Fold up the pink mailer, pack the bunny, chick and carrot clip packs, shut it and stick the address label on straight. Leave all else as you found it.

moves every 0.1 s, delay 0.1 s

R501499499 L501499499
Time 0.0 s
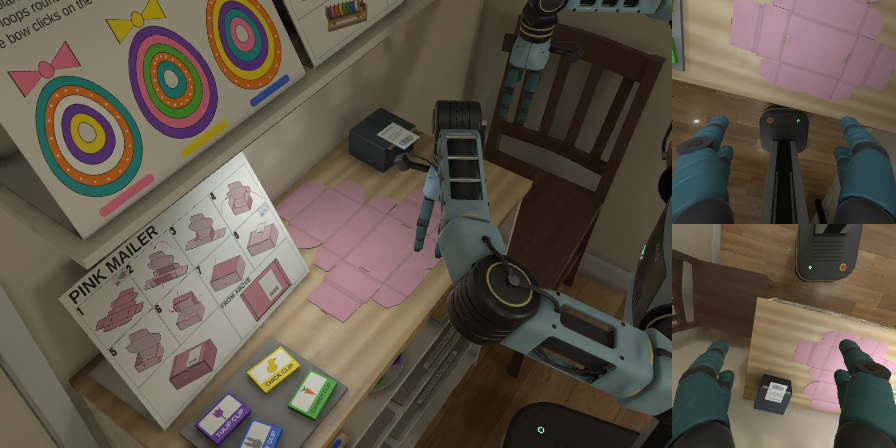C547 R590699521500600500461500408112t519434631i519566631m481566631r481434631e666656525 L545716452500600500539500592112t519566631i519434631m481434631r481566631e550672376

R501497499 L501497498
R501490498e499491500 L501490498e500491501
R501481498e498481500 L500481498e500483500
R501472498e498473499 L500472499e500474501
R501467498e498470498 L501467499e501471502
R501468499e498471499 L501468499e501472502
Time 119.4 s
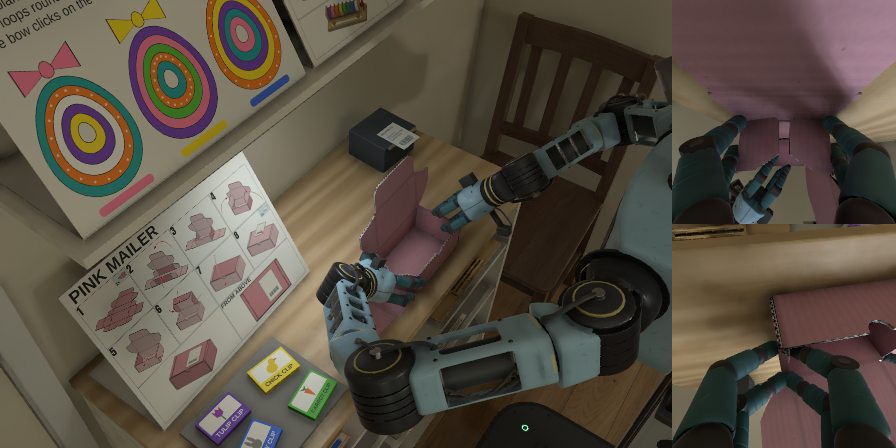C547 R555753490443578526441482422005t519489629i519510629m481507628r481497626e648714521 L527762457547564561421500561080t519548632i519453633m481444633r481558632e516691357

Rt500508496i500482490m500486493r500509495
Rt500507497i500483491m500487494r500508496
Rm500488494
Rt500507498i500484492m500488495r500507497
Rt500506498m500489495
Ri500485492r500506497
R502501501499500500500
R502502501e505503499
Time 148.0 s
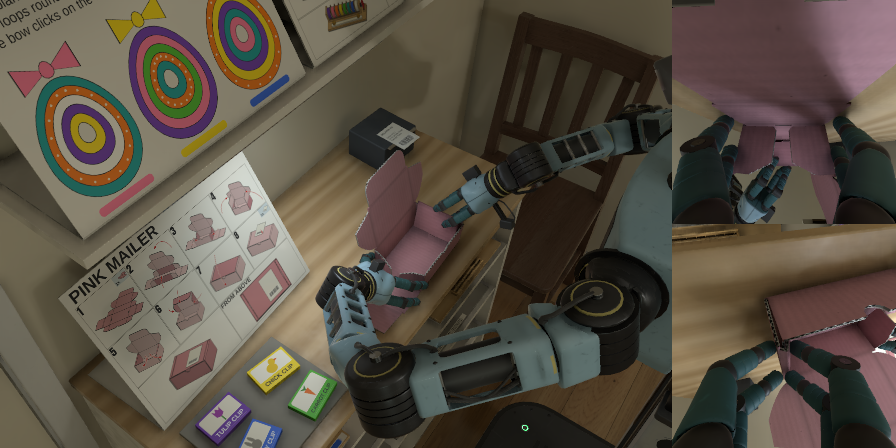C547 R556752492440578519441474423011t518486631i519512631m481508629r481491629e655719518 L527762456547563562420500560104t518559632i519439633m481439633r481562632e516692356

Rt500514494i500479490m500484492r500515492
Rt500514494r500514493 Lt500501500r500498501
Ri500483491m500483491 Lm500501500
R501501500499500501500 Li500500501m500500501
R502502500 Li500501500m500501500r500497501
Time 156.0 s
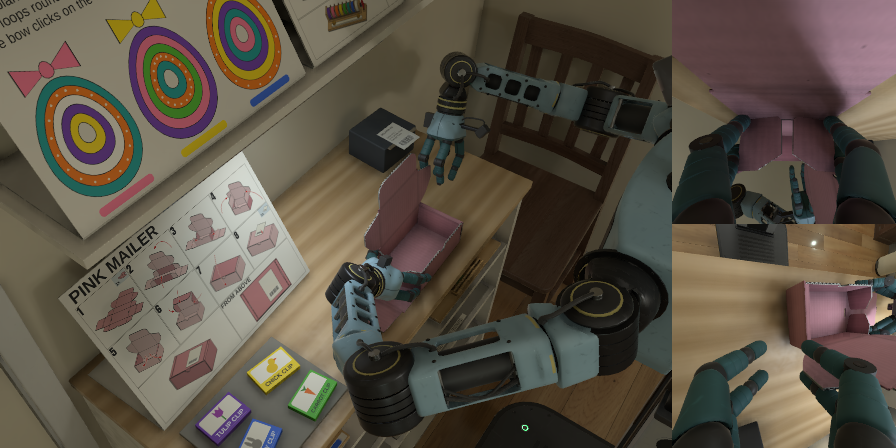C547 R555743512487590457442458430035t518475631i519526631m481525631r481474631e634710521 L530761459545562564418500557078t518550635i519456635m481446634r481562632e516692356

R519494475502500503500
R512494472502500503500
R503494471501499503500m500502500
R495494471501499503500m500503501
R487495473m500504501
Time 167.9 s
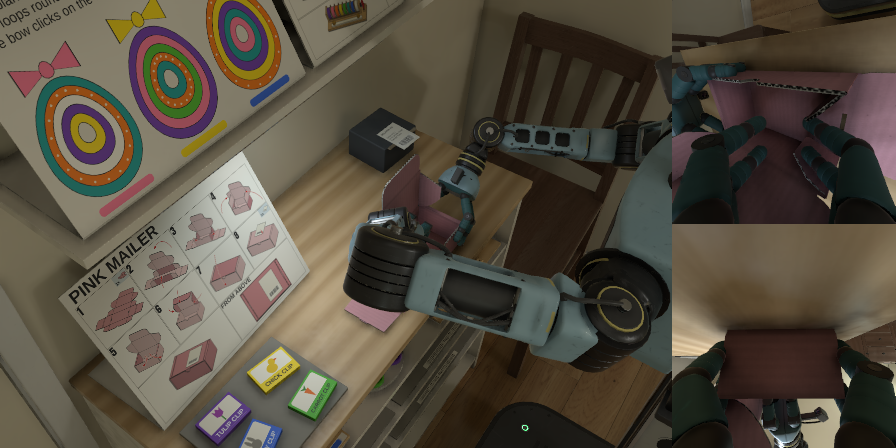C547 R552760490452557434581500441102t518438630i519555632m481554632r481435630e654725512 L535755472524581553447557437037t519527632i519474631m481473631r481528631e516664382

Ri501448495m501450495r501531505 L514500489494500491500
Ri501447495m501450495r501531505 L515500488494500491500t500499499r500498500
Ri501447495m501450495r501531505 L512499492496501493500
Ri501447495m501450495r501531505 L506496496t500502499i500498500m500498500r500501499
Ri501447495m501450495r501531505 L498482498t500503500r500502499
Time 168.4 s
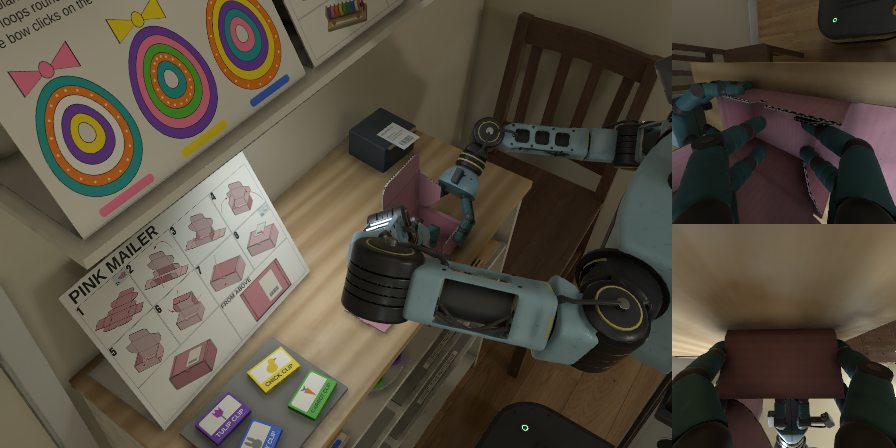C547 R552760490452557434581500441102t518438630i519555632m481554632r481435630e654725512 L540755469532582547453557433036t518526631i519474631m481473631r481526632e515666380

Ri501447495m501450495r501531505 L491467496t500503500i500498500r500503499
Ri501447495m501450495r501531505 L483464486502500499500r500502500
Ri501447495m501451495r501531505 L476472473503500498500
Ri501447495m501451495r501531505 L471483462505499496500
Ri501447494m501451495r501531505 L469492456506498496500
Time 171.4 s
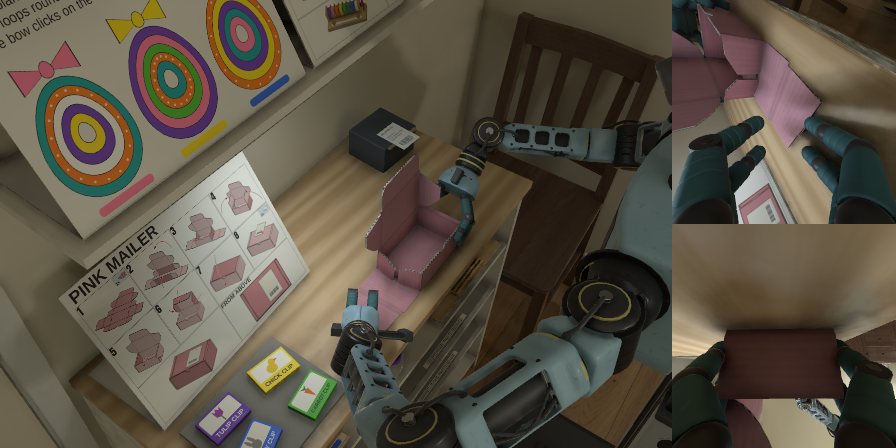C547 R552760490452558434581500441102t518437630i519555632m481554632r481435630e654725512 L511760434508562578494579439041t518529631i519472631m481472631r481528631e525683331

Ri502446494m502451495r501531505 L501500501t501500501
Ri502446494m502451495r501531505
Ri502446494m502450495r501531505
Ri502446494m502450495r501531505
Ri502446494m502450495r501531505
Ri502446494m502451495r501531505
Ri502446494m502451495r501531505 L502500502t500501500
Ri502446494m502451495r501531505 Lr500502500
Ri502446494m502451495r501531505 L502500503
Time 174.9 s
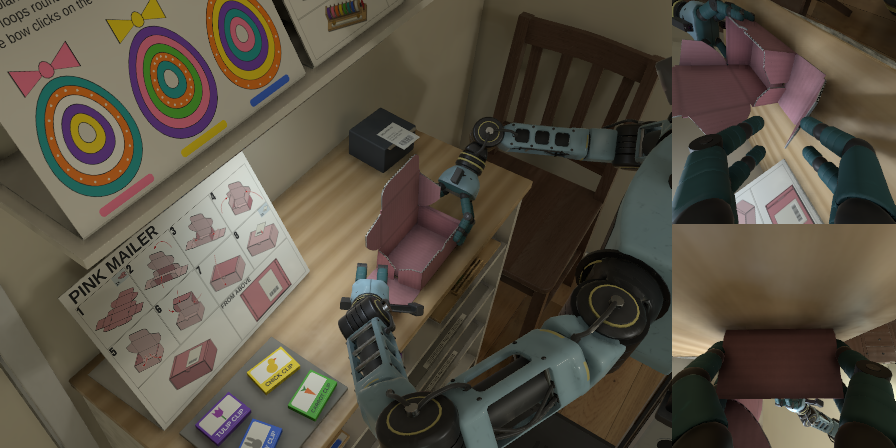C547 R552760490452558434581500441102t518437630i519554633m481553632r481434629e654725512 L516749440508562578494578438036t519524630i519472631m481471631r481529631e524678331

Ri502447494m502451495r501532506 L512498518496501501500t501504501e490498516
Ri502447494m502451495r501532506 L512501519495503501500t500506501i500498500m500498500r500501500
Ri502447494m502451495r501532506 L513503520493505501500t500506501
Ri502447494m502451495r501532506 L512505519492508501500t499506501i500497500m500497500r500503500
Ri502447494m502451495r501532506 L511505518492511502500t499505500
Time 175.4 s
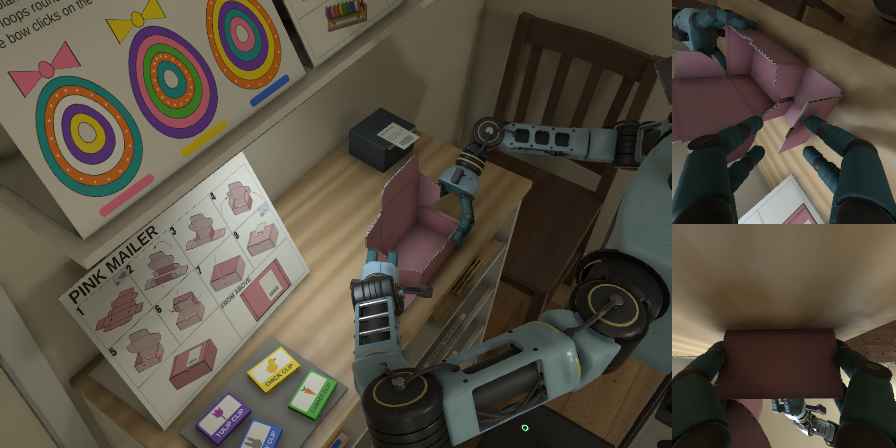C547 R552760490452558434581500441102t518437630i519554633m481553632r481434629e654725512 L521749448510568573490574433044t519530631i519470631m481470631r481530631e520678338

Ri502447494m502451495r501532506 L508505513493511501500
Ri502447494m502451495r501532506 L505503507
Ri502447494m502451495r501532506 L503501503
Ri502447494m502451495r501532506 Lt500499500
Ri502447494m502451495r501532506
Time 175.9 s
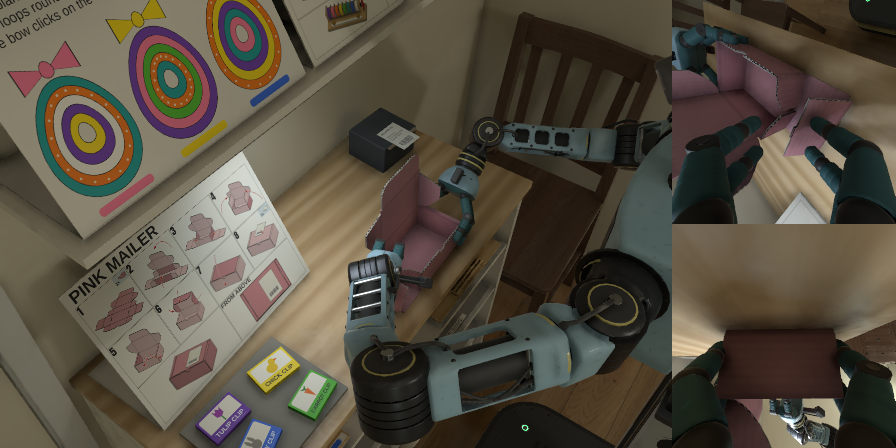C547 R552760490452558434581500441102t518437630i519554633m481553632r481434629e654725512 L523751452517573566482568429050t518535631i519469631m481469631r481532631e517677347

Ri502447494m502451495r501532506 Lt501498500
Ri502447494m502451495r501532506 L500500499499501501500t501495500i500504500m500504500r500496500
Ri502447494m502451495r501532506 L499500498493507503500t500495500
Ri502447494m502451495r501532506 L498500496486513505500t500495500i500505500m500505500r500495500
Ri502447494m502451495r501532506 L497501495481518507500t500495500i500505500m500505500r500495500
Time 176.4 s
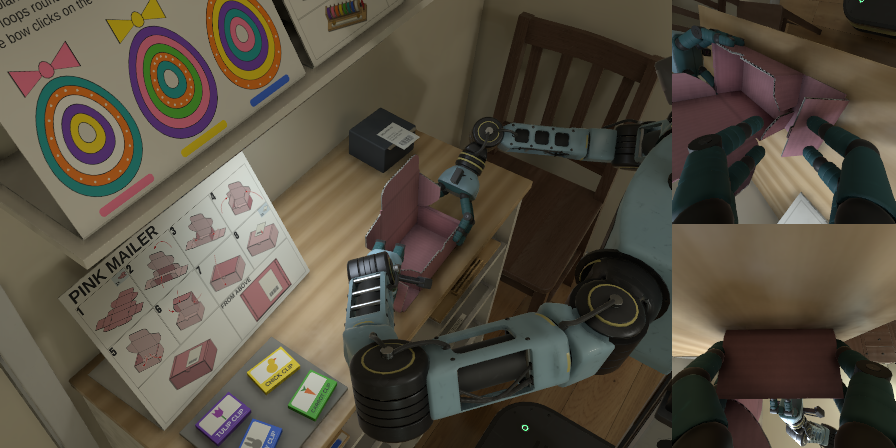C547 R552760490452558434581500442102t518437630i519554633m481553632r481434629e654725512 L523751452518575564480566428044t519531631i519471631m481471631r481530631e517677347

Ri502447494m502451495r501532506 L496502494479519509500t500489500i500505500m500505500r500495500
Ri502447494m502451495r501532506 L496504494478518511500t500500499i500505500m500505500r500495500
Ri502447494m502451495r501532506 L496506493477516512500t500503500i500505500m500505500r500495500
Ri502447494m502451495r501532506 L496508494475513514500t500505500i500505500m500505500r500495500e496482544
Ri502447494m502451495r501532506 L497508494476510515500t500493499i500505498m500505498r500495498e499481547
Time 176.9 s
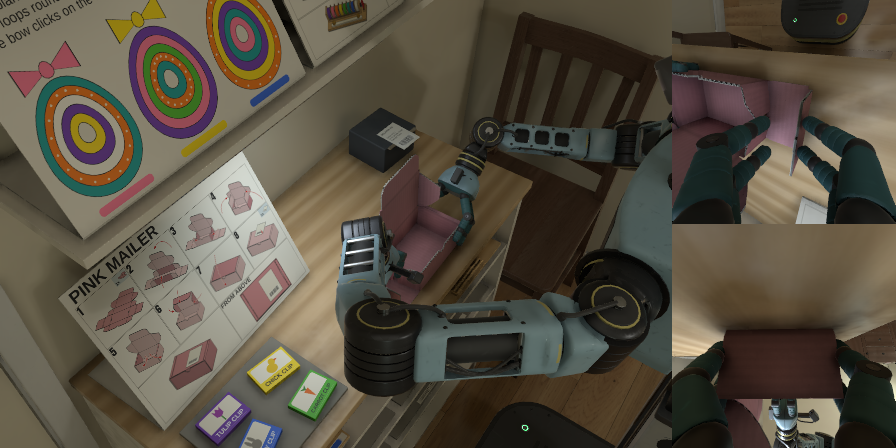C547 R552760490452558434581500441102t518437630i519554633m481553632r481434629e654725512 L522753448519593531451536421033t519527631i519479631m481479631r481522631e514672359

Ri502447494m502451495r501532506 L498506496482506512500t500489498i500508497m500508497r500492497
Ri502447494m502451495r501532506 Lt500490498i500508497m500508497r500491497
Ri502447494m502451495r501532506 Lt500492498i500508497m500509497r500491497
Ri502447494m502451495r501532506 Lt500494499i500508498m500508498r500491498
Ri502447494m502451495r501532506 Lt500494499i500508498m500508498r500491498
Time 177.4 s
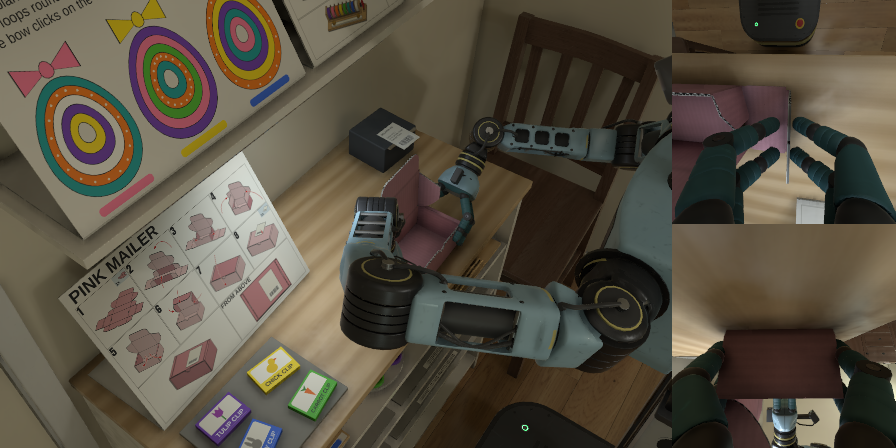C547 R552760490452558434581500441101t518437630i519554633m481553632r481434629e654725512 L521755447508599511442514420010t519515629i519489627m481489628r481513628e514667371

Ri502447494m502451495r501532506 L500499500t500494499i500508498m500507498r500491498
Rt499533504i502447494m502451495r501532506 Lt500494499i500508498m500508498r500490497
Ri502447494m502451495r501532506 Lt500494499i500509497m500509497r500489496
Ri502447494m502451495r501532506 Lt500494498i500510496m500510496r500487495
Ri502447494m502451495r501532506 Lt500493497i500511494m500511494r500486493
Ri502447494m502451495r501532506 Li500512494m500512494r500485493
Ri502447494m502451495r501532506 Lt500492496i500513493m500513493r500484492
Ri502447494m502451495r501532506 Li500514492m500514492r500483491
Ri502447494m502451495r501532506 Lt500491495i500515491m500515491r500482490
Ri502447494m502451495r501532506 Lt500490495i500516490m500517490r500481489
Ri502447494m502451495r501532506 Li500517490r500480489
Ri502447494m502451495r501532506 L502496502498500502500t500489495i500518489m500518489r500479488
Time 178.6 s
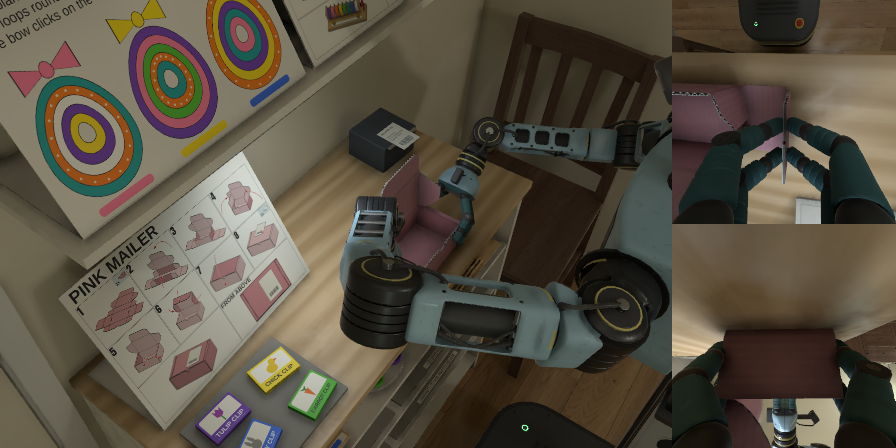C547 R552760490452558434581500441101t518437630i519554633m481553632r481434629e654725512 L520755447508599511442514419000t519509628i519495627m481495627r481508628e514667372

Ri502447494m502451495r501532506 L506488506494500504500i500519488m500519488r500478487
Ri502447494m502451495r501532506 L509483511491500506500t500488494i500520488m500520487r500477486
Ri502447494m502451495r501532506 L511483514489500507500t500487493i500521486m500521486r500476485
Ri502447494m502451495r501532506 L512486516490500507500t500486493i500522486m500522486r500475485
Ri502447494m502451495r501532506 L512487516492500506500i500523485m500523485r500474484
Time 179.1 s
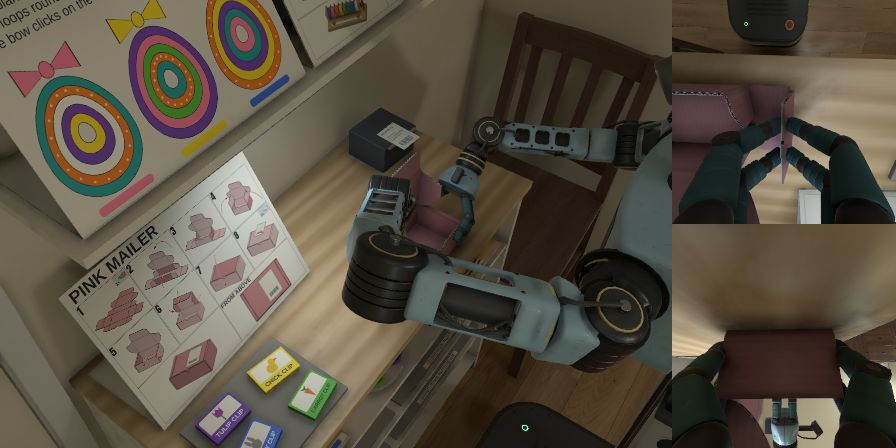C547 R552760490452557434581500441101t518437630i519554633m481553632r481434629e654725512 L523751450501600501442501418000t519508628i519495627m481494627r481508628e515663379

Ri502447494m502451495r501532506 L512486515494501504500t500485492i500524483m500525483r500473483
Ri502447494m502451495r501532506 L511485514i500526482m500526482r500473482
Ri502448494m502451495r501533506 L511485514t500484491i500527480m500528480r500472481
Ri502448494m502451495r501533506 L511486515500500500500i500529478m500529478r500471480
Ri502448494m502450495r501534507 L513488517500500500500t500484491i500530477m500530477
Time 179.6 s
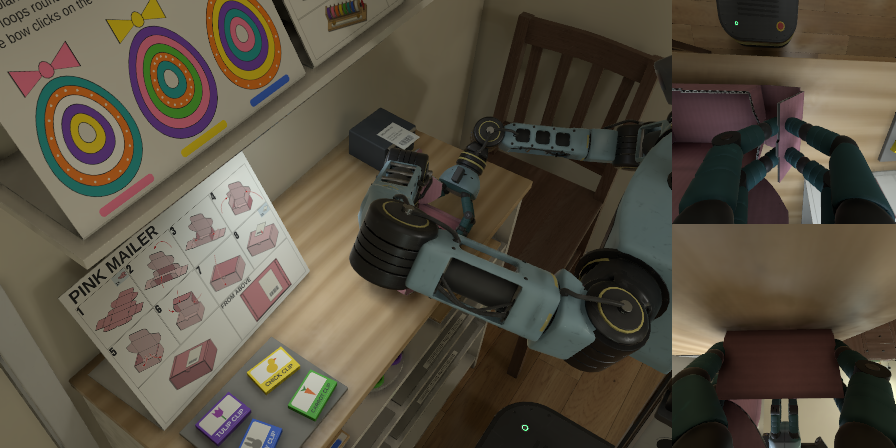C547 R552760490451556433581499441101t518436630i519553633m481552633r481434629e654726512 L527745455495600494442492419000t519508627i519494628m481494628r481507627e518660389

Ri502448494m502452495r501532506 L513491516499500501500t500483491i500530476m500531476r500470479
Ri502448494m502452495r501532506 L509495511499500501500
Ri502448494m502452494r501532506 L501499500500500500500t500482490i500532474m500532474r500469477
Ri502448494m502452494r501532506 L494503490501500499500m500533473r500468477
Ri501448494m502452494r501532506 L490506484502500498500t500481489i500533472m500533472r500468476
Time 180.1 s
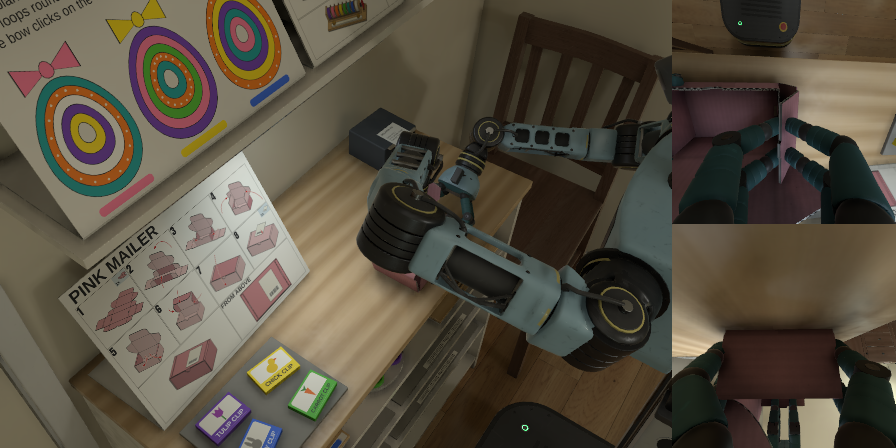C547 R552760490452558434581500441101t518436630i519554633m481553633r481434629e654725512 L530742460494600492443490419000t519508627i519494628m481494628r481507627e521659395

Ri501448494m502452495r501532506 L491506485t500485492i500527479m500528479r500473482
Ri501448494m502452495r501532506 L494505490499501500500t500491496i500520486m500521486r500480489
Ri501448494m502452494r501532506 L498498496495501503500t500495498i500511494m500511494r500489495
Ri501448494m502452494r501532506 L502488502490500507500t500499500i500500501m500501500r500499500
Ri501448494m502452495r501532506 L502481502t500502500i500498500m500498500r500501500
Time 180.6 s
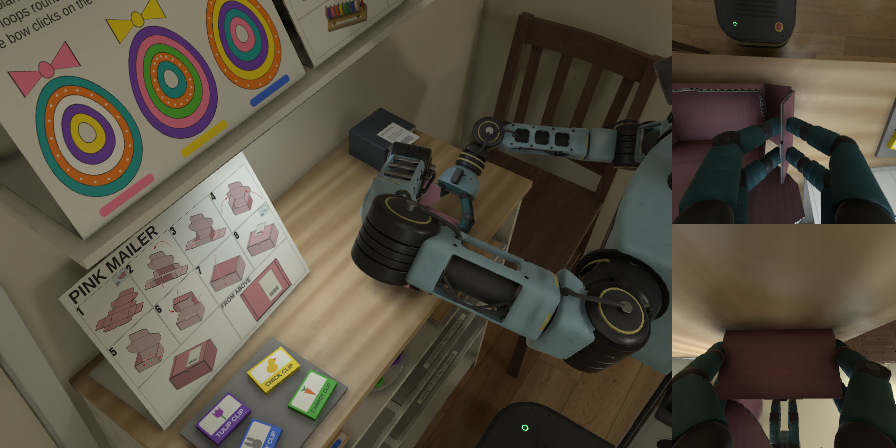C547 R552760490452558434581500441101t518436630i519554633m481553633r481434629e654725512 L527744455493599491442488419000t519509628i519494628m481494628r481508628e519659390

Ri501448494m502452495r501532506 L499480498501500499500t500503500i500496500m500496500r500503500
Ri501448494m502452494r501532506 L494486491512500492500t500500499i500500499m500500499r500500499
Ri501448494m502452494r501532506 L491495486519500487500t500502500i500498500m500498500r500502500
Ri501448494m502452494r501532506 L490502484521500485500t500513502i500486502m500485502r500513502
Ri501448494m502452495r501532506 L490505485522500485500t500517502i500481502m500481502r500517502
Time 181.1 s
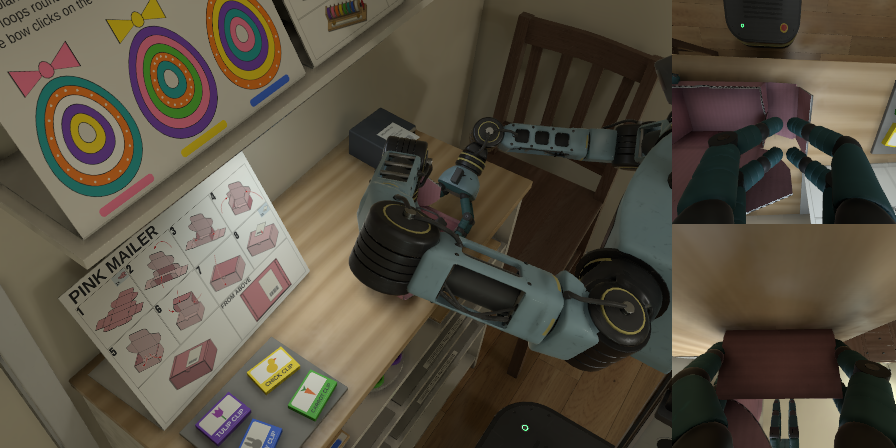C547 R552760490452557434581500441101t518436630i519553633m481553633r481434629e654726512 L525738454499600499442499419005t519512628i519490628m481490628r481511628e518657385

Ri501448494m502452495r501532506 L491506485522500484500t500513502i500484502m500485502r500514502
R500502499500500501500i501448494m502452495r501532506 L491507486523500484500t500513501i500485501m500485501r500514501
Ri501448494m502452494r501532506 L492510486522500484500t500510501i500488501m500488501r500511501
Ri501448494m502452495r501532506 L492512488522500484500t500510501i500489501m500488501r500512501
Ri501448494m502452495r501532506 L493515489522500484500t500508500i500490500m500490500r500510500
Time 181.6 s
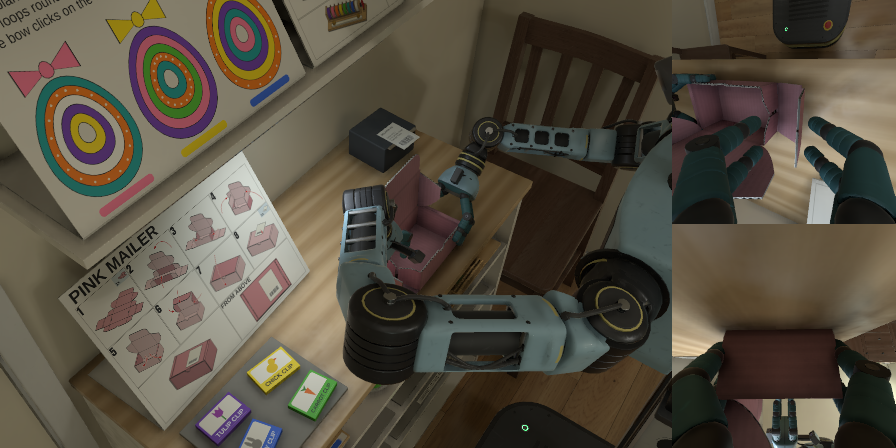C547 R552760490452557434581500441101t518436630i519553633m481553633r481434629e654726512 L522741449522593531446538425051t519534631i519467631m481467631r481533631e514667361

Ri501448494m502452495r501532506 L494518491523500484500t500508500i500491500m500492500r500509500
Ri501448494m502452495r501532506 L496521494523500484500t500509500i500490500m500491500r500510500
Ri501448494m502452495r501532506 L498523497523500485500t500507500m500493500
Ri501448494m502452495r501532506 L503523504521499486500t500508500i500491500m500491500r500509500
Ri501448494m502452495r501532506 L509523512518499488500t500506500
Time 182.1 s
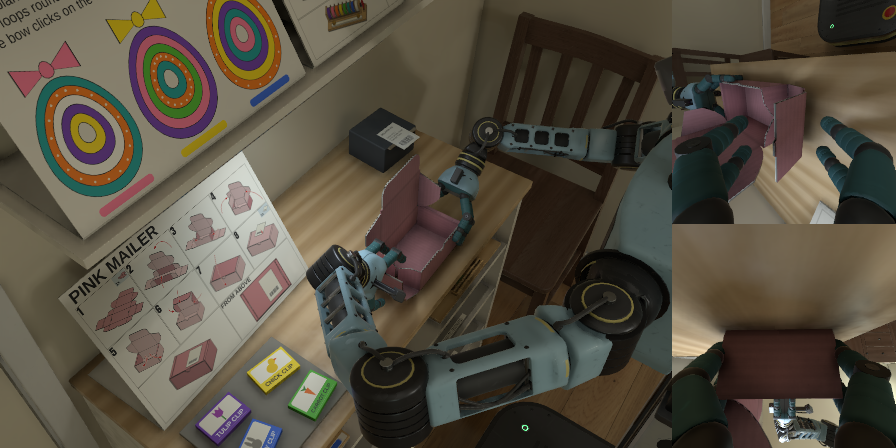C547 R552760490452558434581500441101t518436630i519553633m481553633r481434629e653725512 L521749447542570557459571443077t519546631i519454631m481454631r481546631e517681347

Ri501448494m502452495r501532506 L511518515513499492500
R501502499i501448494m502452495r501532506 L509511511
Ri501448494m502452495r501532506
Ri501448494m502452495r501532506
Ri501448494m502452495r501532506 L502499501500500499500
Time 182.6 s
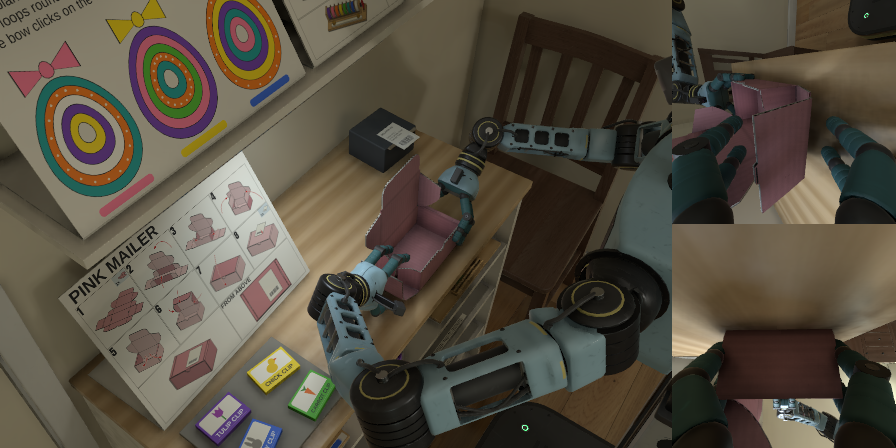C547 R552760490452557434581500441101t518436630i519553633m481553633r481434629e654725512 L524754451547558567466582453087t519551631i519449631m481449631r481551631e518690348

Ri501448494m502452495r501532506 L501499500
Ri501448494m502452495r501532506
Ri501448494m502452495r501532506
Ri501448494m502452495r501532506 L501499501t500502500i500498500m500498500r500502500
Rt500534504i501448494m502452495r501532506 L504493506502500499500
Ri501448494m502452495r501532506 L508486511505501497500t500503500i500497500m500497500r500503500
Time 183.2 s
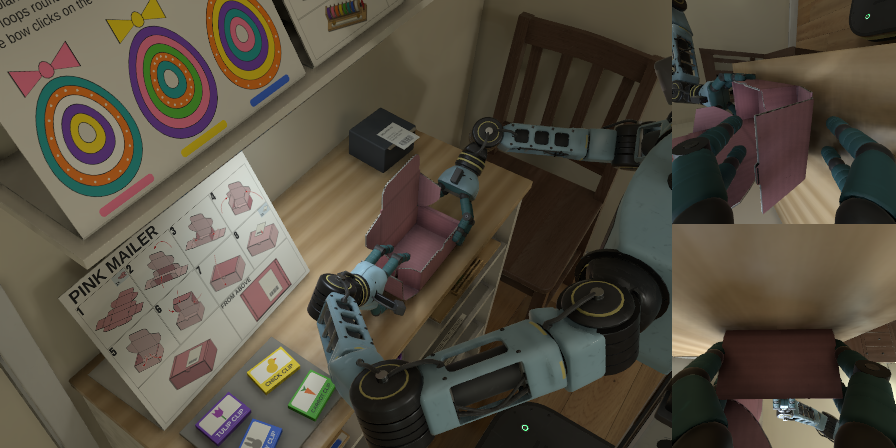C547 R552760490452557434581500442101t518436630i519553633m481553633r481434629e654725512 L524754451548557567467582453087t519552631i519448631m481449631r481551631e518690348

Ri501448494m502452495r501532506 L510482513506501496500m500497500
Ri501448494m502452495r501532506 L509482512506500496500t500503500i500497500m500496500r500504500
Ri501448494m502452495r501532506 L509484511505500496500
Ri501448494m502452495r501532506 L509485511505500496500t500503500i500496500m500497500r500504500
Ri501448494m502452495r501532506 L509487511506500496500
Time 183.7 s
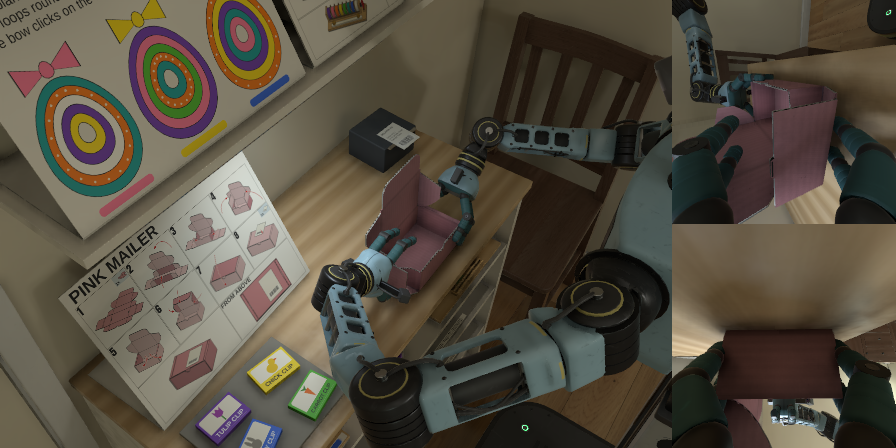C547 R552760490452557433581500441101t518436630i519553633m481553633r481434629e654726512 L527748456550550570471586459095t519556631i519445631m481444631r481556631e517690349

Ri501448494m502452495r501532506 L508488510507500496500t500503500i500497500m500497500r500504500
Ri501448494m502452495r501532506 L508490509508500495500
Ri501448494m502452495r501532506 L507493508507500495500t500499500i500501500m500500499r500501500
Ri501448494m502452495r501532506 L504498505506500496500t500492502i500510502m500510502r500488503
Ri501448494m502452495r501532506 L501502501
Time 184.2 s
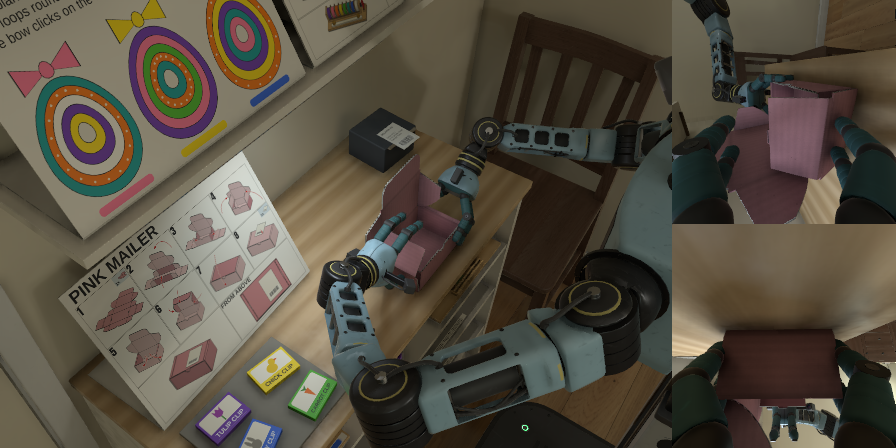C547 R552760490452557434581500442101t518436630i519553633m481553633r481434629e654726512 L530743460553540574476591467103t519561631i519441631m481441631r481562631e518693350

Ri501448494m502452495r501532506 L500504498t500493502m500509502r500489502
Ri501448494m502452495r501532506 L500505497502500499500t500494501i500506501m500507501r500491501
Ri501448494m502452495r501532506 L499505498t500495500i500506500m500507500r500491500
Ri501448494m502452495r501532506 L499505498t500494500i500507500m500507500r500490501
Rt499535504i501448494m502452495r501532506 L499505498501500499500t500493500i500509500m500508500r500489501
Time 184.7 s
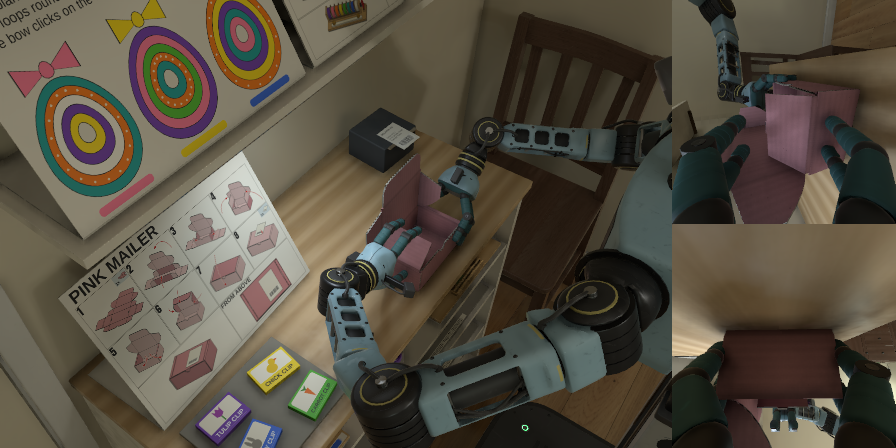C547 R552760490452557433581500441101t518436630i519553633m481553633r481434629e654726512 L530744460554536576479593471082t519550633i519453633m481454633r481551633e518695350

Ri501448494m502452495r501532506 L499505498t500492499i500510499m500510499r500487499
Ri501448494m502452495r501532506 L500505498t500492499i500511499m500511499r500486499
Ri501448494m502452495r501532506 L500505498499500500500t500490498i500513497m500513497r500484497
Ri501448494m502452495 L501506499497500502500t500485498i500518496m500517496r500479496
Ri501448494m502452495 L501506500496500504500t500482496i500520494m500520494r500476494
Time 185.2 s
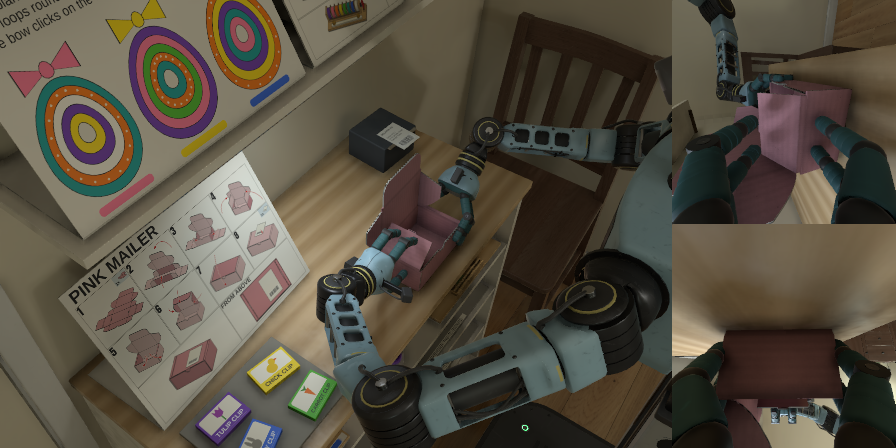C547 R552760490452557433581500441101t518436630i519553633m481553633r481434629e654726512 L529747460555535576479594471055t519538631i519467632m481468632r481537632e519696350

Ri501448494m502453495 L501506500495500505500t500499500i500495500m500495500r500501500
Ri501448494m502453495 L501504500495500504500r500509501
Ri501448494m502453495 L501503500t500507502r500513502
Ri501448494m502453495 Lr500509501
Ri501448494m502453495 Lr500506501
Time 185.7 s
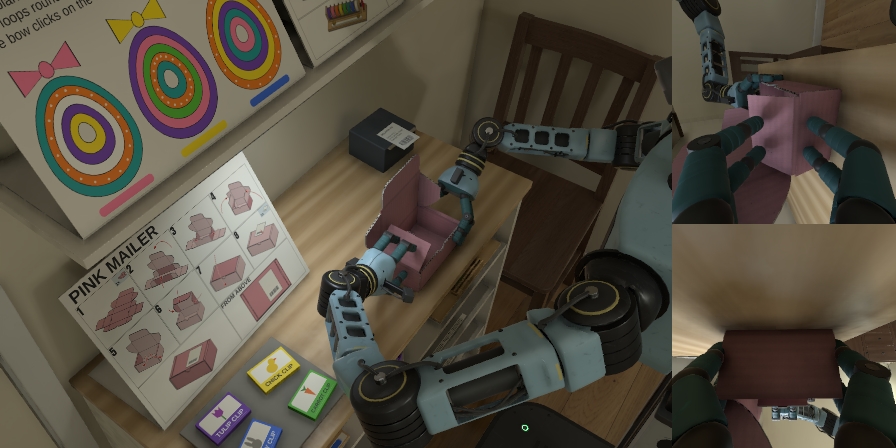C547 R552760490452557434581500441101t518436630i519553633m481553633r481434629e654726512 L529749459553543573475590465046t519532631i519470631m481470631r481531631e518695351

R501500500500500500500i501448494m502453495 Lr500502500
Ri501448494m501453495 Lr500498500
Ri501448494m501453495
Ri501448494m501453495 Lr500497500
Ri501448494m501453495
Rt500535504i501448494m501453495 Lt500501500
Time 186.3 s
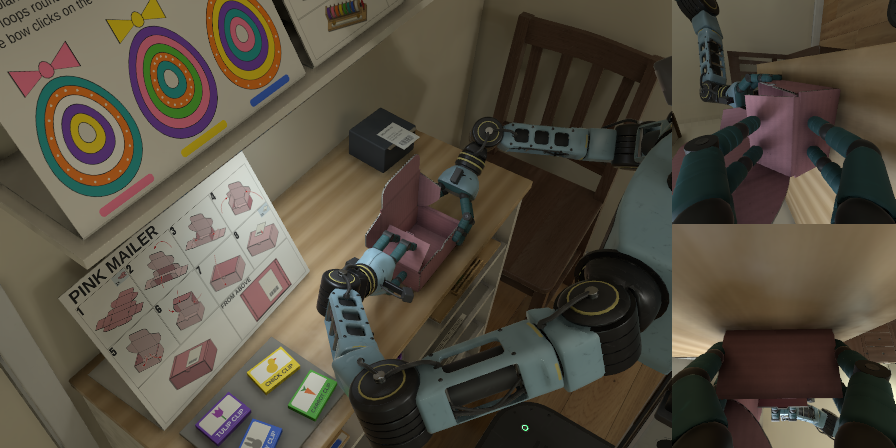C547 R552760490452558434581500441101t518436630i519553633m481553633r481434629e654725512 L529749459553543573475590465048t519532631i519468631m481468631r481534631e518694351

R500501498i501448494m501453495
R498502497500500501500i501448494m501453495 L501500501499500501500t500498500i500502500m500502500r500497499
Ri501448494m501453495 L502501502494500504500t500494499i500509499m500509499r500490498
Ri501448494m501453495 L503502503488500509500t500493499i500510498m500510498r500489498
R499502498500500501500i501448494m501453495 L504502504482500513500t500492499i500511498m500511498r500489498
Rm501453495 L504502505478500515500t500492499i500510498m500510498r500489498
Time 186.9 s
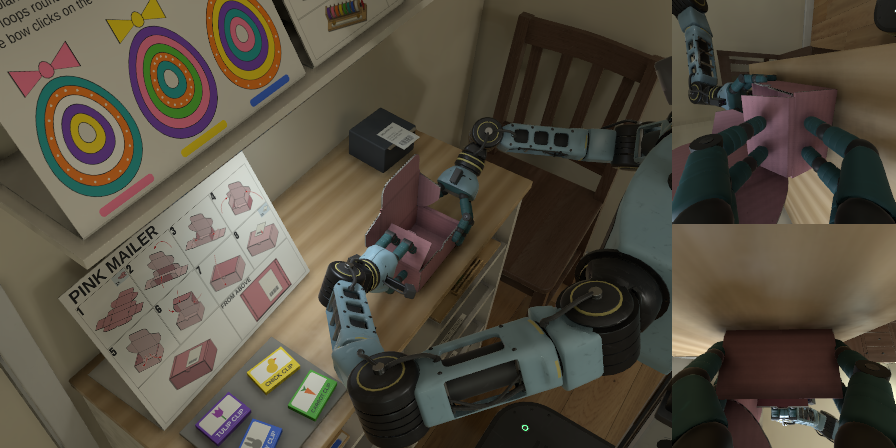C547 R552760490452557434581500441101t518436630i519553633m481553633r481434629e653726512 L530750460550552569469585458036t519527630i519476630m481476630r481526630e517692353

Rm501453495 L502502504482500513500t500495500i500505500m500505500r500494500
Rm501453495 L501501502489500508500t500496500r500495500
Rm501453495
Rm501453495 Lt500495499i500504500m500504500r500494499
Rm501453495 Lr500493499
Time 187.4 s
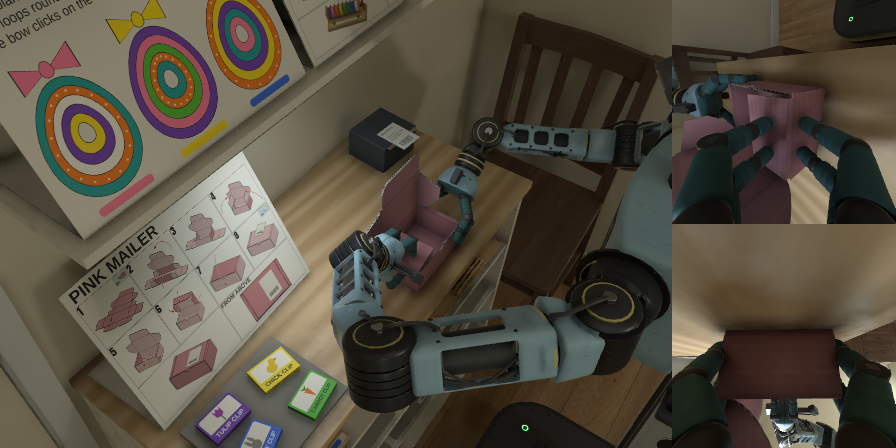C547 R552760490452557434581500441101t518436630i519554633m481553633r481434629e653726512 L530751461541570558459571443026t519523630i519481629m481481630r481522630e514682359

Rm501453495 Lr500495499
Rm501453495 Lt500498500i500501500m500501500r500497500
Rm501453495 Lt500499500i500499500r500498500
Rt500526505i500460499m501464499r500524506 L501500501500500500500m500499500r500499500
R499501498t500509503i500486502m500488502r500508503 Lt500499500i500498500m500498500r500499500
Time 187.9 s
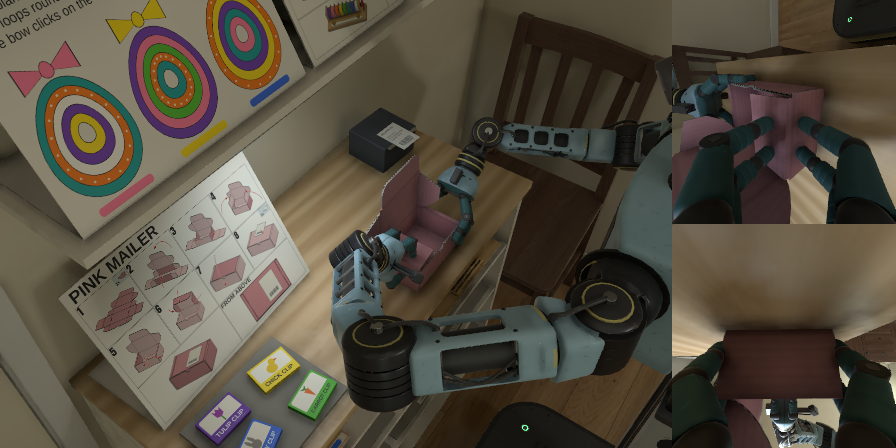C547 R552760490452557434581500441101t518436630i519554633m481553633r481434629e653726512 L530751461541571558459571443024t519522630i519482630m481482630r481522630e514681359

R500500498t500499500i500501500m500501500r500499500 Lt500500501r500501500
R500499498t500498500i500502500m500502500r500499500 Lm500498500
L501499501499500501500i500498501m500498501
Rt500499501i500501501m500501501r500499501 L502500502494500505500t500499499
L503501504487500509500t500499499
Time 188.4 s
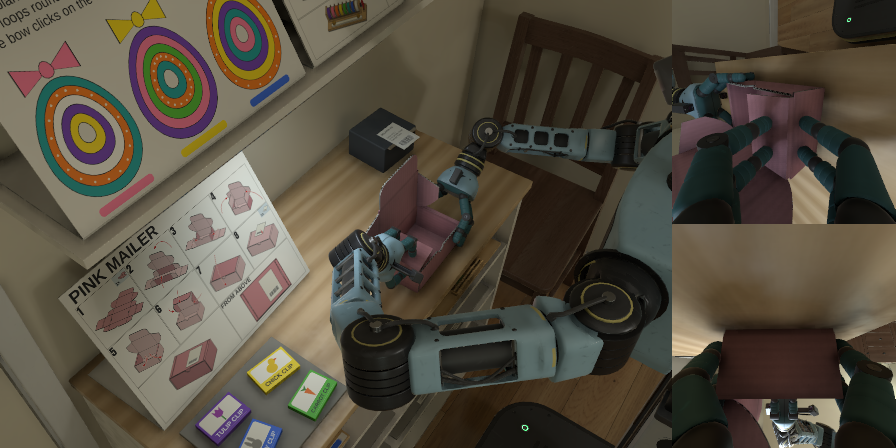C547 R551760490452557434581500441110t519432629i519558632m481557632r481430628e653726512 L530752461541571557458570442027t519523632i519480630m481479630r481523631e514681359

L504502505482500513500t500499500i500501500m500501500
Rt500505502i500492501m500491501r500510504 L504502505480500514500t500501500i500500499m500500499r500501500
Rt500514504i500477502m500477502r500525507 L504503505480500515500t500504500i500497499m500497499r500504500
Rt500523505i500463500m500463499r500538507 L503504504479500515500t500501500i500499500m500499500r500501500
Rt500522505 L504506504478500516500
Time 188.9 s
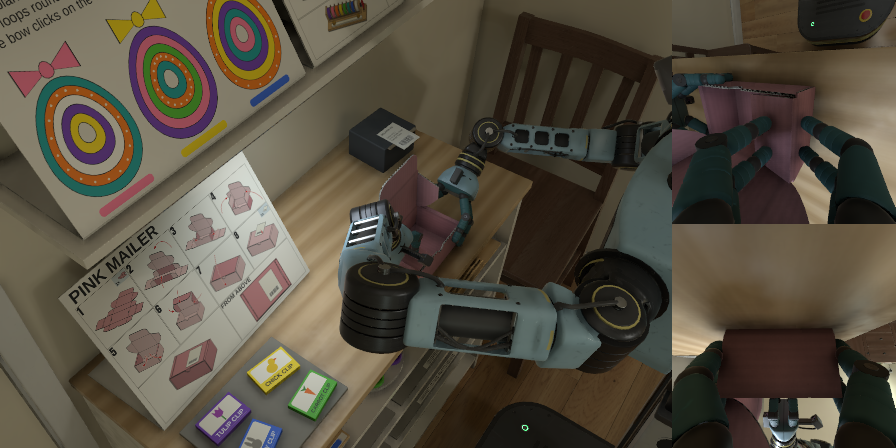C547 R552760490451557434581500441105t519434630i519555633m481554633r481431629e654726512 L531753462526589537448545428031t519526631i519479630m481479630r481525631e513670372

Rt500514504i500476502m500476501r500524506 L504507503478500516500t500494498i500506499m500506499r500491498
Rt499508503i500484502m500484502r500515505 L504510502481500514500m500506499
Rt499504501i500490501m500490501r500509503 L504512501484500512500t500495499i500505499
Rt499502501i500494501m500494501r500506502 L503515500488500509500t500496500i500504500m500504500r500493499
Rt500500501i500497501m500497501r500504502 L502516500492500506500t500496500i500504500m500504500r500493499
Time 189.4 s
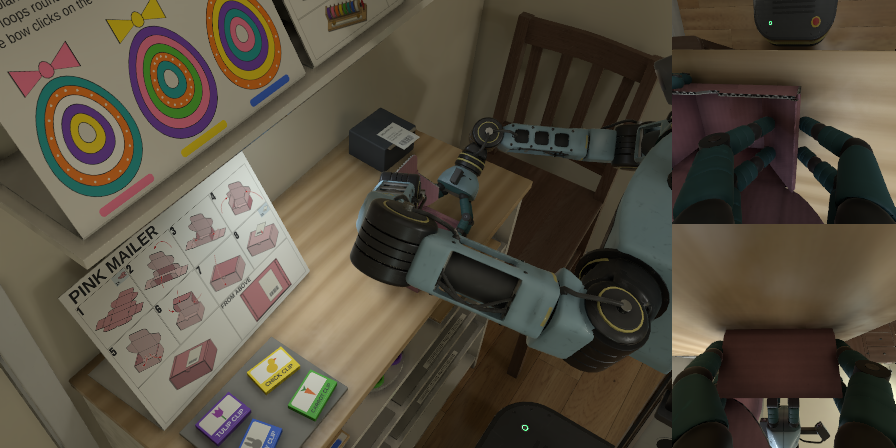C547 R552760490452557434581500441106t519434630i519555633m481554633r481431629e654726512 L531757463507599510442513419022t519522630i519484629m481484629r481521630e518661391

Rt500499500i500499500m500499500r500502501 L502517500495500504500t500495499i500504499m500504499r500492498
Ri500501500m500501500r500501501 L502516499496500502500t500492498i500507498m500507498r500489497
Rt500507502i500491502m500491502r500510504 L501513498t500492498i500507498m500507498r500487497
Rt500515505i500477503m500477502r500524507 L500509498t500492498i500507498m500507498r500487497
Rt500522505i500465501m500465500r500536507 L500507497t500492498i500507498m500507498r500487496
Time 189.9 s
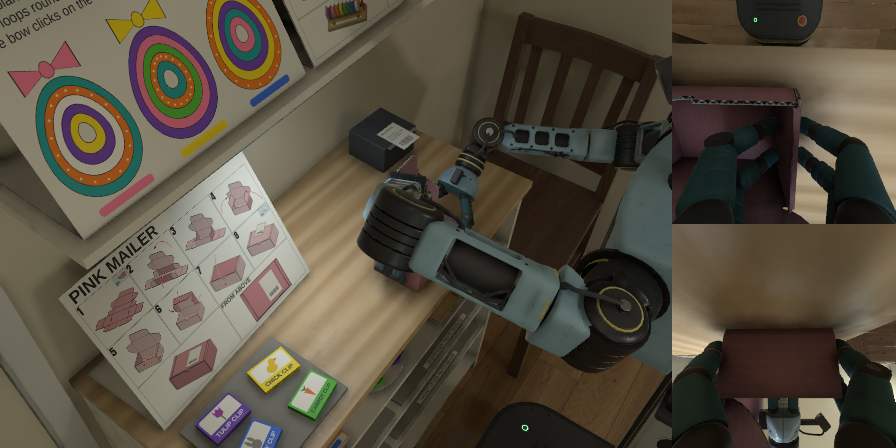C547 R552760490451557434581500441107t519433630i519556633m481555633r481430629e654726512 L531761462502600503442504419013t519518629i519489628m481489628r481517629e521663398

Rt499514504i500476502m500476501r500525506 L500506497t500492498i500507498m500507498r500487496
Rt499508503i500484502m500485502r500516505 L500505496i500508497m500509497r500487496
Rt499504501i500490501m500490501r500509503 L499505496500500500500t500493498i500510496m500510496r500487496
Rt500502501i500494501m500495501r500505502 L500505497501500501500t500493498i500512495m500512495r500487495
Rt500501500i500497500m500497500r500503501 L501505497502501503500i500513494m500513494r500487495
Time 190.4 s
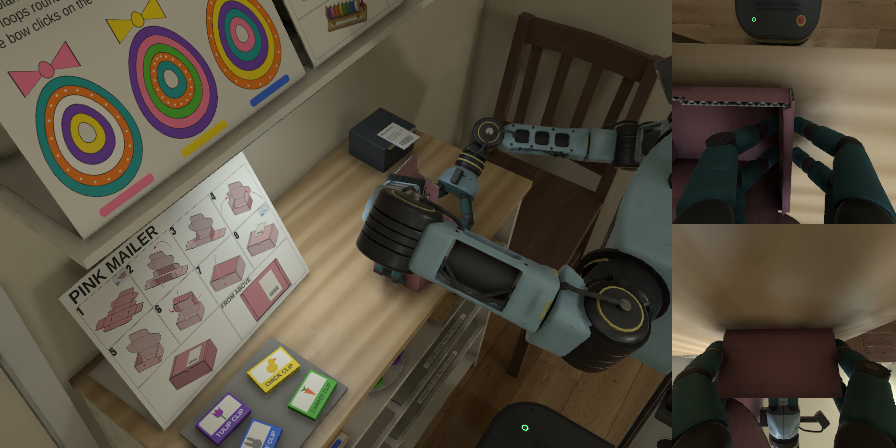C547 R552760490452557434581500441106t519433630i519555633m481554633r481431629e654726512 L530762461502600503442503419008t519513628i519490628m481489628r481513628e521663397

Rt500499500i500499500m500499500r500502501 Lt500493498i500514493m500515493r500487495
Ri500501500m500501500r500501501 Lt500493497i500515492m500515492r500486494
Rt499499500i500501500m500501500r500500501 L501506499497500502500t500492497i500516492m500516491r500485493
Rt499502501i500498501m500498501r500504502 L502508499494500504500i500517492m500517491r500484493
Rt500510503i500485502m500485502r500516505 L502509500492500505500t500492497i500517491m500518490r500483492
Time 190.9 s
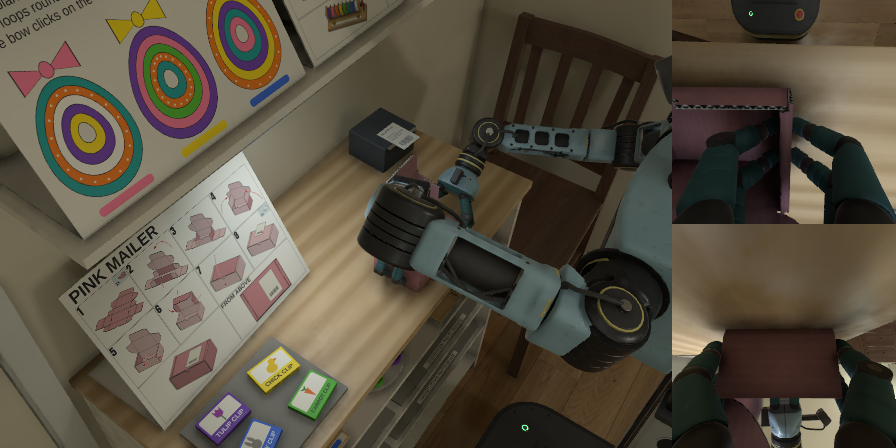C547 R552760490451557434581500441110t519431629i519557632m481556632r481428628e654726512 L530762461498600503442501419004t519512627i519491627m481491627r481512627e521662398

Rt500518505i500471502m500471501r500529507 L502509500493500505500t500492497i500517491m500518490r500483492
Rt500522505i500465501m500465500r500535507 L502509500495500504500t500490495i500518490r500480490
Rt500513504i500477502m500477501r500523506
Rt500507503i500485502m500485502r500514505
Rt499504502i500491502m500491502r500508504
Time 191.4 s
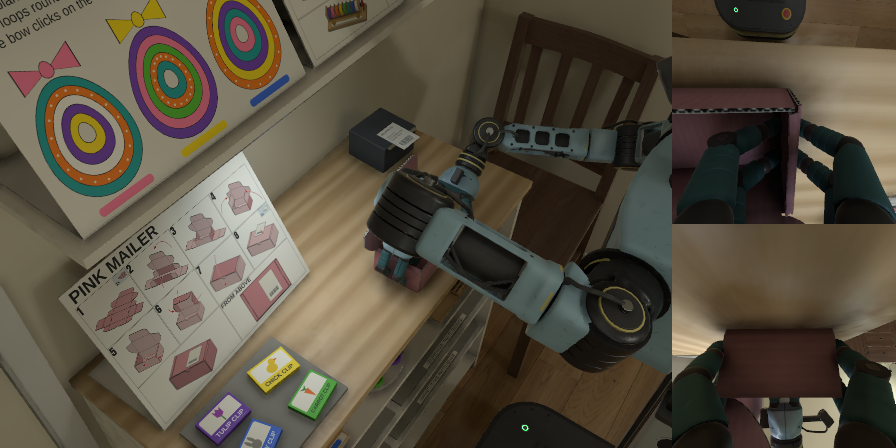C547 R552760490452557434581500441104t519435630i519554633m481553633r481433629e653726512 L530763461491600495442491419003t519512627i519493626m481492627r481512627e524662404

Rt499502501i500495501m500495501r500505502
Rt499501500i500498500m500498500r500503501
Rt500499500i500501500m501500500r500501501 L501507498t500490496i500515492m500516491r500481491
Rt500499500m500501500r500501501 L501505498501500498500t500491497i500514493m500515492r500482492
Ri500501500r500501500 L501503498502500497500t500494499i500510496m500511495r500487495
Rt500505501i500493501m500494501r500509503 L500499497504501497500t500496500i500507498m500507497r500490497e497496493
Rt500512504i500482503m500482502r500518506 L500494497505501496500t500498499i500504498m500504498r500495498
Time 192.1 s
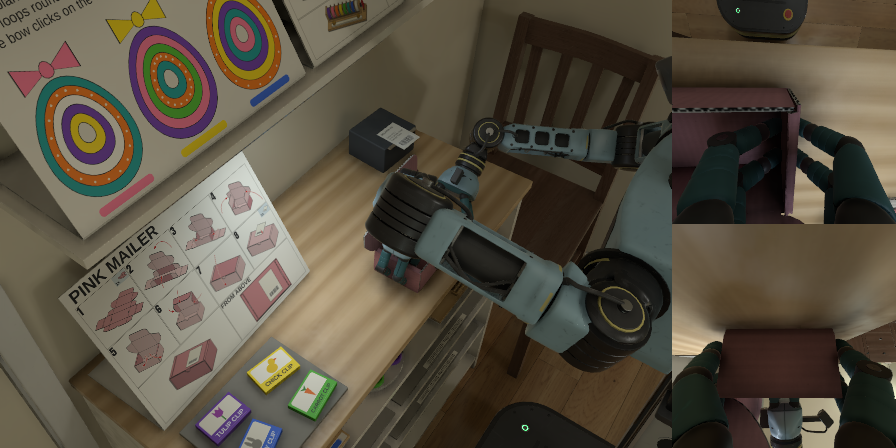C547 R552760490451557434581500441110t518431629i519557632m481556632r481429628e653726512 L530762461493600496443493418004t519512628i519492627m481492627r481512627e524662403

Rt500517505i500472502m500472502r500527507 L500487497505501496500t500500499i500501499m500501499r500500499
Rt500510503i500481502m500481502r500518505 L500481498507500498500t500501499i500500499m500500499r500501499
Rt500505502i500488502m500488502r500510504 L501478499510500503500t500502499i500499499m500499499r500501499
Rt500502500i500493501m500493501r500505502 L501482500510500505500t500501500e494492481
Rt500499500i500497501m500496501r500503502 L502489500507501504500r500499500e486515476
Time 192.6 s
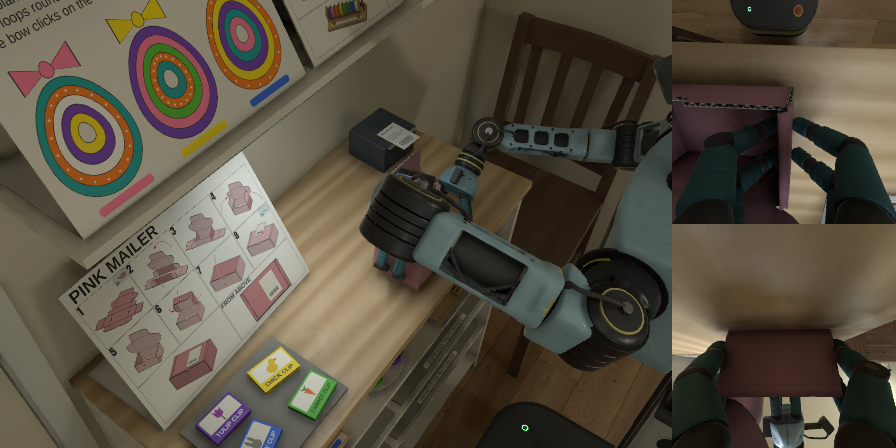C547 R551760489451557433581500441104t519434630i519554633m481554633r481431629e654726512 L530757461494600507442502419011t519516627i519489627m481489627r481515628e522657397

Rt500499500i501500500m500498501r500502501 Lt500499500i500502499e480541474
Rt500498500i500502500m501500500r500501501 L500499499501500500500e480553472
Lt500498499i500503499r500497499e485558475
Rt500503501i500495501m500494501r500508503e499500500 Lt500497499m500502499r500496498e491560478
Rt500510503i500484502m500484502r500518506 Li500504498e497560482
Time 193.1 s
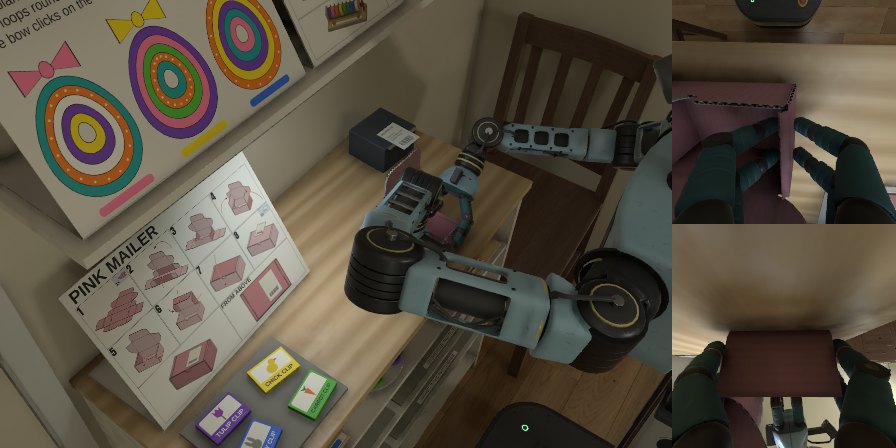C547 R552760490452557434581500441109t519431630i519556633m481556632r481428628e654725512 L530755461492599511441504419012t519516628i519488627m481489627r481517628e516670387

Rt500517504i500474501m500473501r500529507 Lt500497499r500496498e503562486
Rt500513504i500478502m500477502r500524507 Lt500497499i500504498r500496499e508561488
Rt500507502i500486502m500485502r500516505 Lm500502500r500496499e513560491
R500500498t500503501i500492501m500491501r500510503 Lt500497499r500495499e518558494
Rt500501500i500496501m500495501r500506502 Li500504498e524558498
